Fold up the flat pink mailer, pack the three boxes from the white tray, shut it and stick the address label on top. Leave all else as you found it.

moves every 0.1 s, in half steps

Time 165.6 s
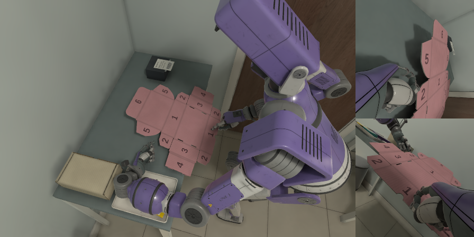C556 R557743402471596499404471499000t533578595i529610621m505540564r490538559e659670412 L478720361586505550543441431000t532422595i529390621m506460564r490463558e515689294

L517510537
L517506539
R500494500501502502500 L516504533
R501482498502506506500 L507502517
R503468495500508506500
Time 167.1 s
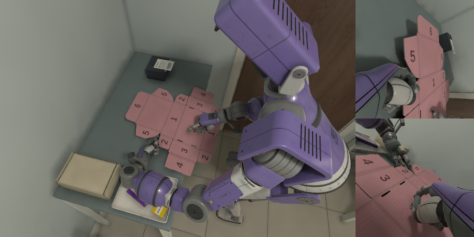C556 R525733391475597502403475507000t533578595i529609621m505540564r490538559e634696405 L482722369586505550543441431000t532422595i529390621m506460564r490463558e517691298

R498528492500500492500
R516532498
R524538497499500496500 Li502501501
R524538497i502496502
Ri501489505
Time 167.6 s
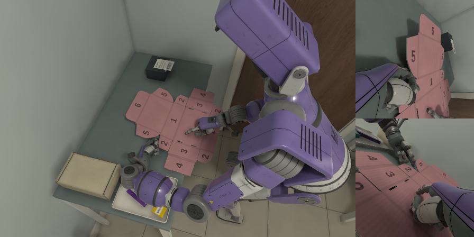C556 R526738390476597501403476508000t533578595i528621616m505540564r490538559e635695406 L482722369586505550543441432000t532422595i527388621m506460564r490463558e517691298

Ri502485507 Li503503501
Ri501480509 Li504502501
R508518500i502478510 Li504502501
R508518500i502479510 L501498498509508510500i504502501
Ri501475510 L505496495521520529500i505501500
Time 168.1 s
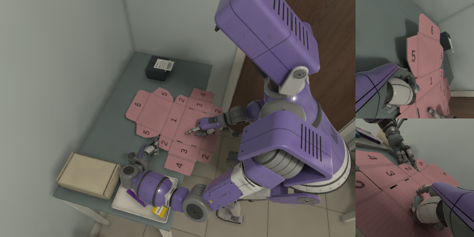C556 R527738390475597501404475508000t533578595i529623615m505540564r490538559e636695405 L482722368588508547543446428000t532422595i528388621m506460564r490463558e517691298

Ri501473510 L509492493528528546500
Ri501472510 L512486492527528553500
Ri501471510 L516484491523526554500i504503501
L518486491520526555500i504504501
Ri500471509 L520488490520524550500i504504501
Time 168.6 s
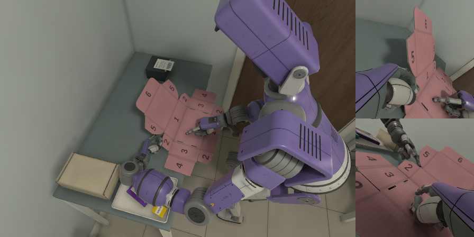C556 R527738390474597501404474508000t533578595i530619617m505540564r490538559e636695405 L485720365585543530541484410000t532422595i528389621m506460564r490463558e518691295

Ri500471509 L520490490522522540500i504504501
Ri499470509 L519494493517518524500i504505501
Ri499469508
Ri499471508 L504498499505504503500i504502500
Ri498471507
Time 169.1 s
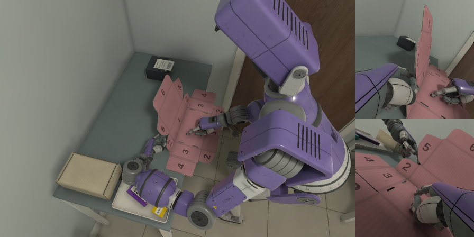C556 R527737390473596501404473508000t533578595i531615619m505540564r490538559e636695405 L488720364580553527533498406000t532422595i529393622m506460564r490463558e520692293

Ri498470507
Ri497469507
L504500499505504505500i502501500
Ri497469507 L515502496515514515500i502500500
Ri497468507 L525502493521520521500
L531502491517518522500
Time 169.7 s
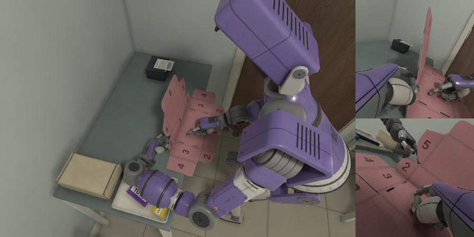C556 R526737390473596500404473508000t533578595i530613620m505540564r490538559e636695405 L490720363578557526527507404000t532422595i530392622m506460564r490463558e522693292

Ri496467507 L533502491509516518500i502500500
Ri496467507 L535504490504514515500i501499500
Ri496467506 L537508490500512515500
L537510490497510513500i501499500
L535514490495506512500i501498500
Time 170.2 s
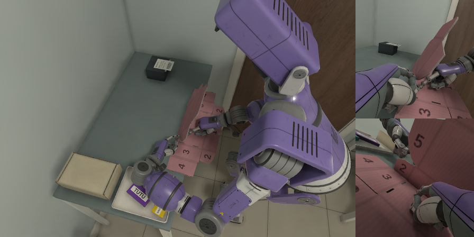C556 R526737390473596500404473508000t533578595i529611621m505540564r490538559e636695406 L499721360570568520513515402000t532422595i529391622m506460564r490463558e527694287

L533520491495504512500
L529518492494504510500
L519514495495502505500i501498499
L502504501498500501500i501498499
L481490507504500493500i501498499
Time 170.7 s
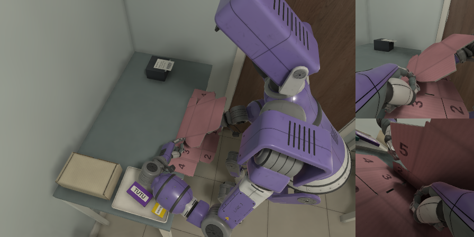C556 R526737390473596500404473508000t533578595i529611621m505540564r490538559e636695406 L504725358566573517511513402000t532422595i530388621m506460564r490463558e532695283

L465482514506500486500i501499499
L458484514504496484500
L458488514501490483500i500501500
Ri496469506 L458494514499488482500i499503501
L458498514492484477500i499504501
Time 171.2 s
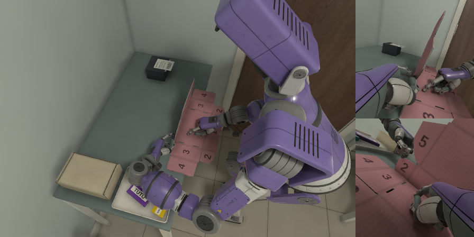C556 R526737390473596500404473508000t533578595i529611621m505540564r490538559e636695406 L494720362575562524519514403000t532422595i530388620m506460564r490463558e524694291

L462500513480476472500
L471500508476478475500i499503501
L484500502486488487500i499500500
Li500499500
Ri497469506
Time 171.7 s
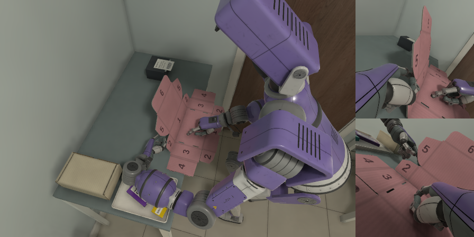C556 R526737390473596500404473508000t533578595i529611621m505540564r490538559e636695406 L488720364581552528534498406000t532422595i528391621m506460564r490463558e520692293

hold
R507528502 L493502498491498505500
R497528505 L477504492474494511500
R490526509 L465506485459490518500
R484528511 L463508486455490519500
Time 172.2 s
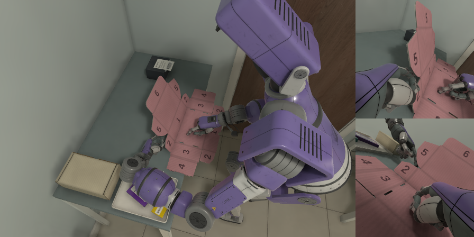C556 R525736390472596500404472508000t533578595i530604623m505540564r490538559e634696406 L484721362575562521538485409000t532422595i529390621m506460564r490463558e518689291

R482532511 L473514485460492520500
R481534514i496482503 L492524479468496519500
R487538512i496488502 L505526480477498515500
R502542508i497494502 L504516491490500507500
R513540503i496491501
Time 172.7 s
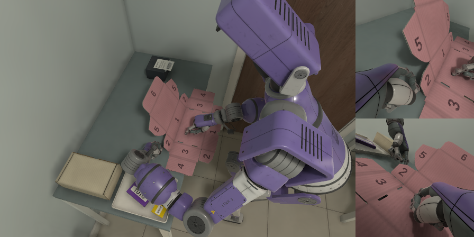C556 R521735391472596499404472507000t533578595i529598625m505540564r490538559e630698408 L482726357565576506545468417000t532422595i529390621m506460564r490463558e517687286

R513536503505502482500i496491502
Ri495491502
Ri495491502
Ri496491502
Ri496491502
Ri497489503
Ri497491503 L497502503
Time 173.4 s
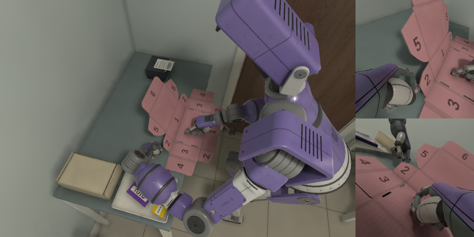C556 R522736391473596500404473507000t533578595i528605623m505540564r490538559e631698407 L482726357565576506545468417000t532422595i529390621m506460564r490463558e517687286

Ri497491502 L495502504
hold
Ri497491502
Ri497494502
L498502499
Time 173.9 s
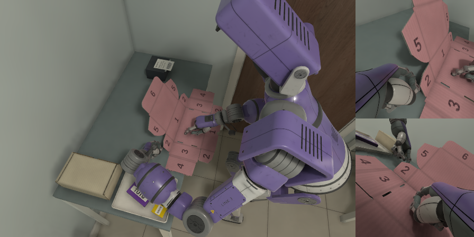C556 R522736391473596500404473507000t533578595i528607622m505540564r490538559e631698407 L481726357565576506545468417000t532422595i529390621m506460564r490463558e516687287

R502524506i498495502 L488502495504494486500
R502516506i498494502 L478500489509486473500
R500510506 L474500489512482468500
R500506506i498494502 L476500488512482468500
R493508506i498495502 L486500494509488479500
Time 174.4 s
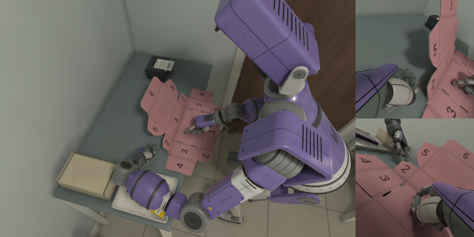C556 R522736391476597501403476507000t533578595i528607622m505540564r490538559e630698407 L477725355579557521547464420000t532422595i529390621m506460564r490463558e514687290

R488508508i498496501
R490504507i499498501 L500502500
R497498505
R506488500i499500500
R512478499 L500500500
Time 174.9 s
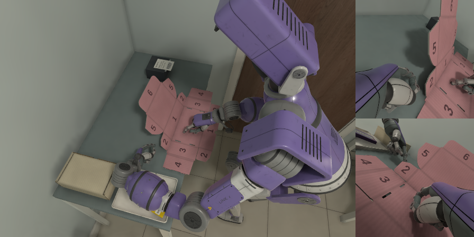C556 R521733392479598502403479507000t533578595i527605623m505540564r490538559e627700407 L476725355580556522548464420000t532422595i529390621m506460564r490463558e514687290

R513494494499504498500i501503499
R514520492499506498500i502504499e513492494
R517530493i502504499e516490504
R520528497500502500500i501502499e520490505
R522530498i501500500
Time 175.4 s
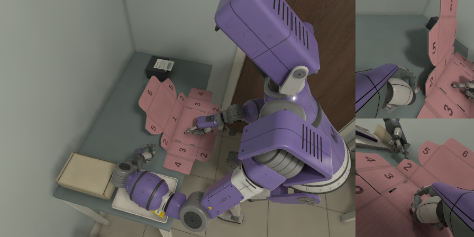C556 R524736391478598502403478510000t533578595i529615620m505540564r490538559e631697407 L477725355580556522548464420000t532422595i529390621m506460564r490463558e514686290

R522534498
R516528500i500492504
hold
R506518500i500481508
Ri500479509
Rt500498501i500477509
Rt500498501i500476509
Ri499475509
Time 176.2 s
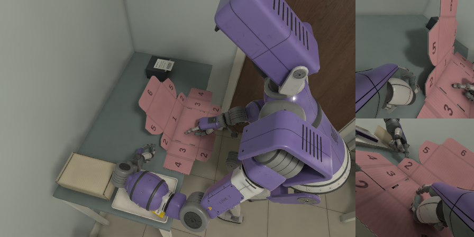C556 R526738390475597502404475511000t533578594i530622615m505540564r490538559e634696406 L477725355580556522548464420000t532422595i529390621m506460564r490463558e514687290

Ri499475509 L500500500
Rt500499501i499473510
Rt500499501i499471510
Ri499470510
Rt500500501i499469510
R508520500i498468510 L502500508506498492500
R506520500i498467510 L508500529520496476500
R504520501i498466509 L514500544529496469500
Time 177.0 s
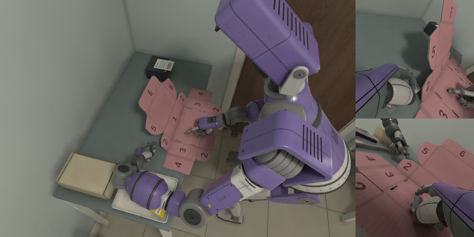C556 R525738391474597502404474511000t533577595i530618618m505540564r490538559e634696406 L478724359585545528545467417000t532422595i529390621m506460564r490463558e514687293

R504520501t500501499i497466509 L520498548526496474500
R506520500i497466508 L523494543518496482500
R508522500i496466508 L527492538512498492500
Ri497467507 L527494528511504509500
Ri496467507 L519496507514514534500e514506484
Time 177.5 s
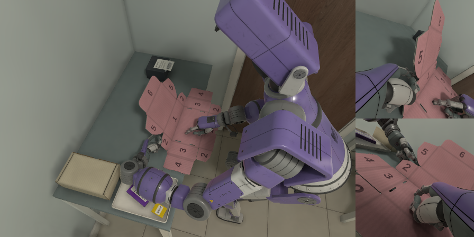C556 R525737391474597501404474511000t533578594i530614620m505540564r490538559e633696406 L485723369587536533543478412000t532422595i529390621m506460564r490463558e517692299

Ri496466507 L515498494517522547500
Ri496465507 L516496489525524543500
L522498490529526536500
Ri496465506 L522500490525524530500
Ri496465506 L524500491520522526500i500502501
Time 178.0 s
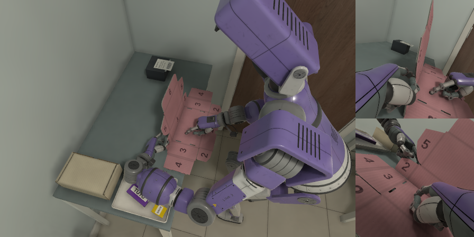C556 R524737391474596501404474511000t533578594i529612620m505540564r490538559e633696406 L489723366576560527525512404000t532422595i528389621m506460564r490463558e520693295

L530498489510518520500
L532496489500512516500
L535502490498510515500i501503501
L535508490497508513500
L535512490495504512500i502503501
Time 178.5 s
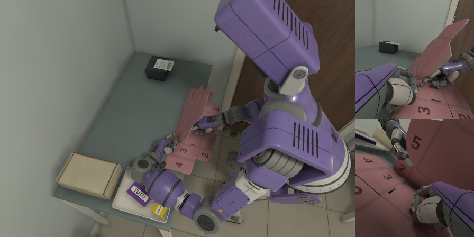C556 R525737391473596501404473511000t533578594i529611621m505540564r490538559e633696406 L498724363568570520513515402000t532422595i528389621m506460564r490463558e526695290

L531514491493502510500
L519510495495502505500
Ri496467505 L502502499500502500500
Ri496468505 L481492505504502493500i502504502
L468486511506498486500
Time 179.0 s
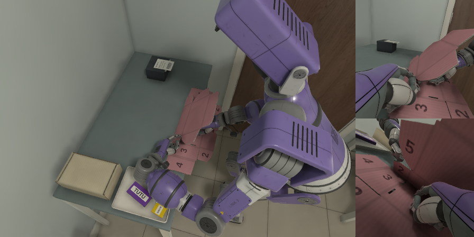C556 R525737390473596501404473511000t533578594i529610621m505540564r490538559e634696406 L499725362567572519512514402000t532422595i529390621m506460564r490463558e527695288

L462488513506494484500
L460494513503492482500i500502501
L460500513500488484500
L464504512492484479500i499501500
Ri497469505 L472502510480478472500
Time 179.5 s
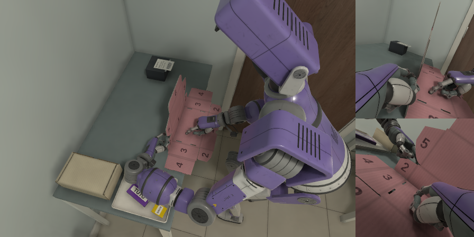C556 R525737390473596501404473511000t533578594i529610621m505540564r490538559e633696406 L489723366577558527526509404000t532422595i530392622m506460564r490463558e521693295

L477500508476478474500
L489500505485486485500i499499499
Ri496470506 Li499498499
hold
hold
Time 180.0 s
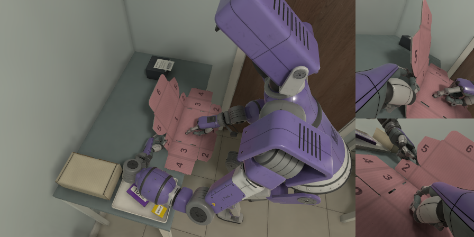C556 R525737390473596501404473511000t533578594i529611621m505540564r490538559e634696406 L487722367580552528535498406000t532422595i528391621m506460564r490463558e519692296

hold
L488496480474494510500
L479494462448488521500
L486500456447488525500
L501510460458494526500
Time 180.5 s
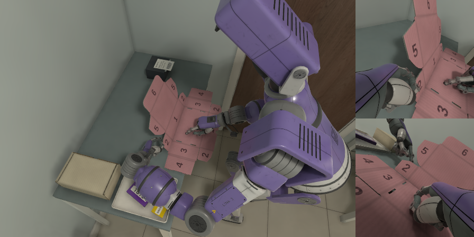C556 R525737390473596501404473511000t533578594i529611621m505540564r490538559e634696406 L484723359570570514543474414000t532422595i528391621m506460564r490463558e518689288

L519512464477502523500
Ri497469505 L532508466493506521500
L543500477502508520500
L549492490504506522500
Ri497469505 L553488504507506523500
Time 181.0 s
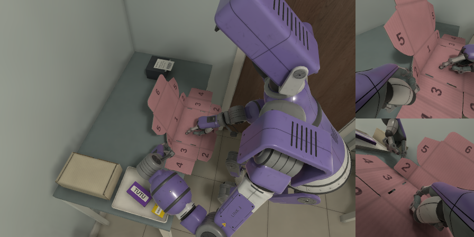C556 R525737391473596501404473511000t533578594i529610621m505540564r490538559e634696407 L494724353553584508545480413000t532422595i528389621m506460564r490463558e527688275

L552490516507506523500
Ri496469505 L545498529506504521500i501501501
L540506539505504519500i502501501
L531514545505502517500
L520518550505500517500i502500500
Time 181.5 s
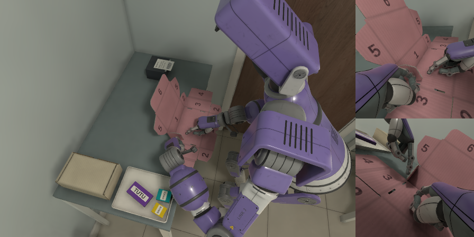C556 R525737390473596501404473511000t533578594i529610621m505540564r490538559e634696406 L504725362536593511545493411000t532422595i529391622m506460564r490463558e535691273

L508522552503500518500
L498522551502498516500i501499499
L489520541501496512500
L485514527500498508500i500498499
L498500501500500500500i500498499
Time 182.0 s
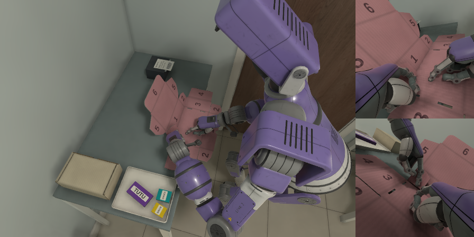C556 R525737390473596501404473511000t533578594i529610621m505540564r490538559e633696406 L502729372526596513547499412000t532422595i530391622m506460564r490463558e537696281

L511488474500502492500
L512480453498504486500i499498499
Ri497470505 L500476448497504482500
L485478448497502480500i499500500
L476482453497500480500
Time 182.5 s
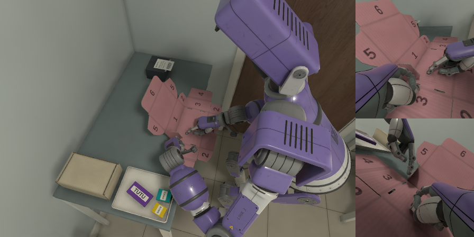C556 R525737391473596501404473511000t533578594i529610621m505540564r490538559e633696406 L503724360539591510544491411000t532422595i529389621m506460564r490463558e535691273

L481490470
hold
hold
hold
hold
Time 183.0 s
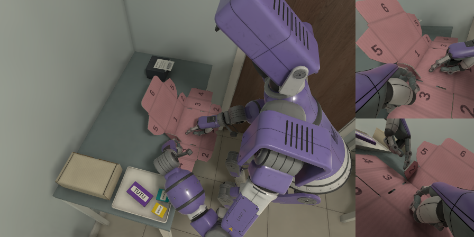C556 R525737391473596501404473511000t533578594i529610621m505540564r490538559e634696406 L501723357542590510544489411000t532422595i529390621m506460564r490463558e533689271

hold
R504524501 L516502491505512524500
R501518502i496470506 L530502481509526547500
R501498502 L537500477510532557500
R507478504i496473505 L533492484511532553500
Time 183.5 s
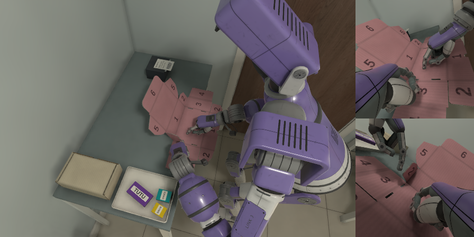C556 R524734391476597501404476511000t533578594i528597625m505540564r490538559e632697407 L506723353512599511527507404000t532422595i529390621m506460564r490463558e541685262

R526472520503498497500i497476503 L524470506506536538500
R548474536503496510500i498487500 L514448527503540524500
R565486554501494518500i502512498 L503448553499538519500
R579498565501492525500i502517497 L494462576497538519500
R581504567502492529500i503519497 L490490596497534526500
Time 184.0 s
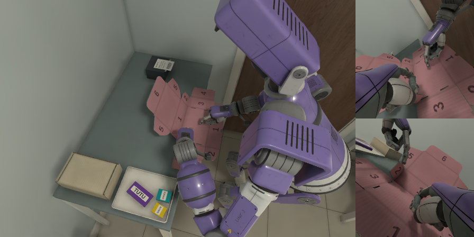C556 R539730404462592501408462505000t533578595i527597625m505540564r490538559e649682417 L507712366491599511490510401000t532422595i529390621m506460564r490463558e532686268

R583508566502492531500i501512497 L486512604500530531500
R583512558501490533500i501511497 L488524591501526527500
R582518548502488535500 L489532572500520523500
R572534519499486542500 L489540543500510515500
R562552491498484551500 L489546522500504506500
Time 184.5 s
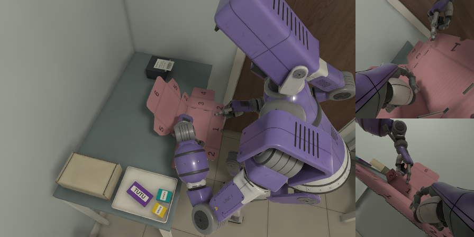C556 R559735414433574495426432496000t533578594i528610622m505540564r490538559e662667405 L503721386474595514470506405000t532422595i529390621m506460564r490463558e525693288

R541562470497486555500e454572476 L491546511499500502500
R522570461495486557500 L491546507498500501500
R500568465494490554500e414600512 L492540502498500501500
R482558472492496544500e404594521 L493530498498500501500
R471556477492498540500e389588525 L495526495
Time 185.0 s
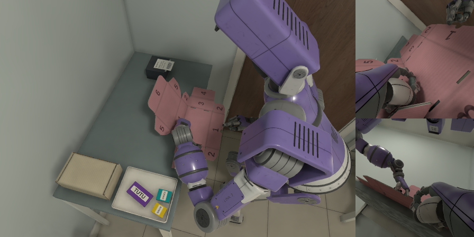C556 R561750405407534486467406495000t533578594i528611621m505540564r490538559e643689404 L501731387473596512470504405000t532422595i529389621m506460564r490463558e527695289

R475542486496500530500e404566521 L493526491
R486520494i501498501e449532510 L493532481
R493508496 L494534479
Ri501493502 Li502508504
Ri501492503 Li502512506
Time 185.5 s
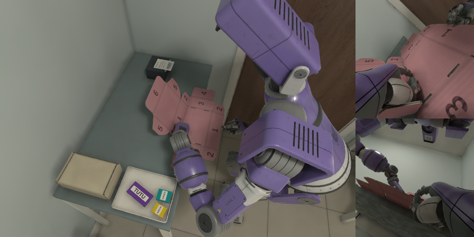C556 R559753404404524486477403497000t533578594i528615619m505540564r490538559e630698407 L500734384474595516470508405000t532422595i526379616m506460564r490463558e528694286

Ri501491503 Li502514507
Li503513506
R500502500i501491503 L504518493488490503500i503514506
R509500504 L514518492488476501500i504514506
R512502507i499492503 L523516492488466501500i504515506
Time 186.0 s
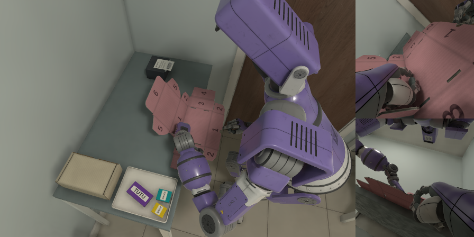C556 R560753404404524485476403496000t533578594i530607622m505540564r490538559e631697407 L502734384473595513481508402000t532422595i527381617m506460564r490463558e531695285

R508506506i499494502 L524516491488462503500i504516506
R501506504i499503499 L510516491490470503500i504517506
Ri499505498 L489516489488484501500i504518506
Ri499505498 L471516485i503519506
L464518481i500520507
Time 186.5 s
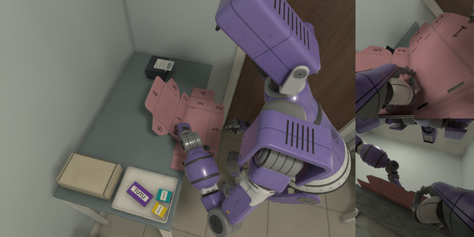C556 R561754405404524486476403496000t533578594i529609621m505540564r490538559e631698407 L502733383472596509497508400000t532422595i535381617m506460564r490463558e538699286

Ri500501500 L461518480i498523508
L459518480i495523508
L470520483i494524508
L489520489i493525508
L498520492i493527508
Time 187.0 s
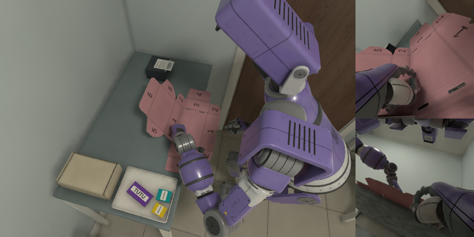C556 R561754405404525486476403496000t533578594i529610621m505540564r490538559e631698407 L496733381472596509496509400000t532422595i535383617m506460564r490463558e535697285

L498520492i492528508
Li493528508
Li493529508
Li493529508
Li494529507
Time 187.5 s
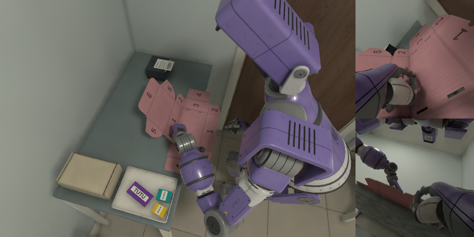C556 R561754405404525486476403496000t533578594i529610621m505540564r490538559e631698407 L497733381472595510496509400000t532422595i529387620m506460564r490463558e535697285

Li495530507
R496502501 Li496531507
Li496531506
Li497531506
Li497531506
hold
R496500499
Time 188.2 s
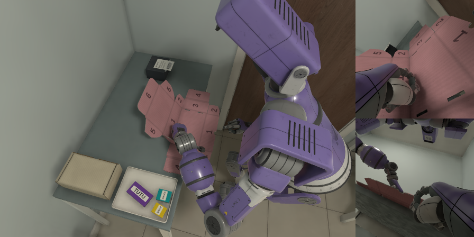C556 R561754405404524486476403496000t533578594i529610621m505540564r490538559e630698407 L497732381472595510496509401000t532422595i527390621m506460564r490463558e535697285

R481498499500498500500 Li498530505
R467496501
R459496501500498500500
R458498499500498500500 Li498530505
R458498499500498500500
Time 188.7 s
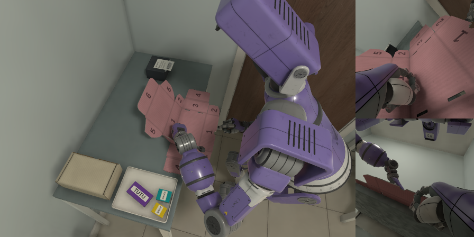C556 R553753405404524484476403496000t533578594i529610621m505540564r490538559e628699408 L497732381472595510496510401000t532422595i528390622m506460564r490463558e535697285

R461494501501498498500 Li499530505
R480478502502498491500
R499460502503500482500
R505450503504500476500 Li498529504
R499446504505500472500i500502499 L494526487486498502500
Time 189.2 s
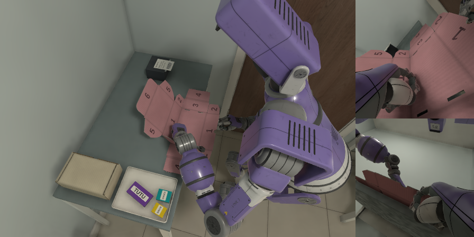C556 R549746406408536483465407494000t533578594i529608622m505540564r490538559e639692409 L496732381471595510497510401000t532422595i528390622m506460564r490463558e535697285

R492448508506500469500i500503499
R486450510505502467500
R480454510506502469500i500504499 L494530485
R472458512506500471500i500504498 Li500528505
R466468512505500474500i500504498
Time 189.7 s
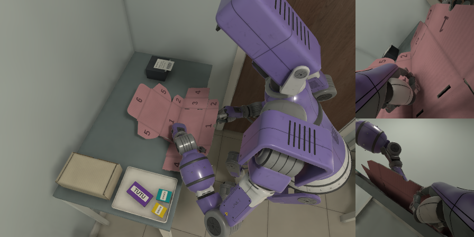C556 R546735408423562486439421488000t533578594i529608622m505540564r490538559e653678415 L496731382471595512497512401000t532422595i527390621m506460564r490463558e535697285

R464478512504502476500i500504498
R461486511502502477500i500504499
R460494511502500477500i499504499
R464502512504500478500
R468506511504500478500 Li503528505
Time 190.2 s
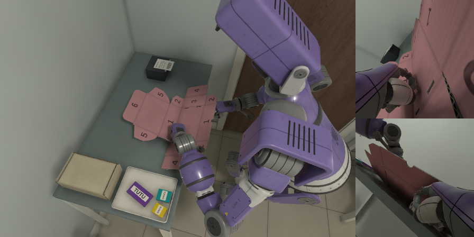C556 R538733411436576488425435486000t533578594i529611621m505540564r490538559e650677428 L495731381471595512498512401000t532422594i525390621m506460564r490463558e535697285

R477506508502500485500i499502499
R488502503501500489500 Lt501501501i504528505
R510488497501500489500 Lt502501502i504527505
R531474493503500489500i500499500 Lt502502502
R545476489502500491500i500498501 Li505527505
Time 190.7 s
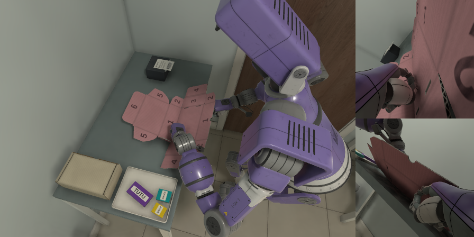C556 R538731411447584490417446485000t533578594i528613620m505540564r490538559e649674434 L495731381471595511498511401000t532421593i525391622m506460564r490463558e535697285

R547486489i500497501 Lt502502502
R549498488 Lt502502503
R549508490 Li506526505
R556514501502504493500 Lt499500500
R566518513503510487500i501501500 Li506526505
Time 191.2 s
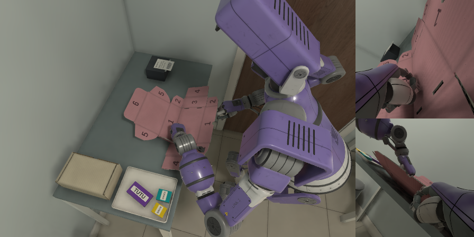C556 R550731409448585491416448485000t533578594i528609622m505540564r490538559e659665427 L495731381470595511498511401000t534423596i525391622m506460564r490463558e535697285

R560528521500526477500 Li507525505
R545540527499540467500
R531534545500540463500 Li507525504
R526520570498530465500i499502499 Li507525504
R524506591497520466500
